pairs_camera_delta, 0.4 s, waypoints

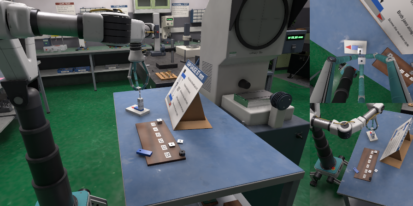R -89 -84 1089, 4 92 39, 34 36 -87, 25, tips 0 -17 200, 17 10 200, -17 11 199. Base. Camera 498, -3 -92 -38

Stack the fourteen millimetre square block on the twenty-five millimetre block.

position x=+3 y=-1 z=+10 rotation rx=-0.4 ry=+1.2 rz=+0.4 grip=-15 thumb thumb_x=+0 thumb_y=+5 thumb_z=-1 index index_x=-9 index_y=-6 index_z=-3 middle middle_x=+6 middle_y=-3 middle_z=-1 | base forward=+0 left=+0 turn_left=+0.0
